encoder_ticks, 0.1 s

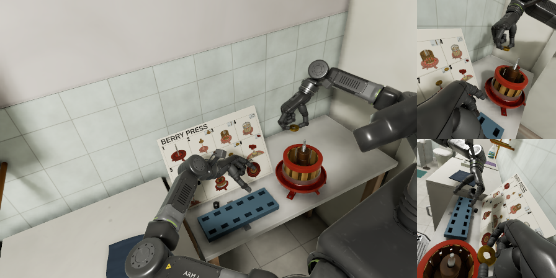R joints 79 52 -66 71 116 -86 -39, 502 -275 225, -29 14 -95, 43 90 0, 19, tips 17 23 107, 17 69 108, 7 44 65, -10 42 58, -22 41 52. L joints 70 30 -75 83 118 -52 3, 457 -31 172, -55 -50 -67, -67 74 0, 59, tips 15 3 124, 15 -97 126, 7 -44 74, -10 -40 66, -21 -39 60. Torso joints 313. Base. Camera -66 387 883, 69 -37 -62, -54 -83 -10
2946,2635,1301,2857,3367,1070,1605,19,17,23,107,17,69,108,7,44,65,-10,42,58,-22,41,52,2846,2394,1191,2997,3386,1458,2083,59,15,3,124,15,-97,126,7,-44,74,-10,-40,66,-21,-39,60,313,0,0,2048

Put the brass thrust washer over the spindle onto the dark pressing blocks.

2924,2699,1311,2983,3393,1073,1623,4,16,24,106,18,64,106,7,44,65,-10,42,58,-21,41,53,2846,2394,1191,2996,3386,1457,2083,59,15,3,124,15,-97,126,7,-44,74,-10,-40,66,-21,-39,60,313,0,0,2048
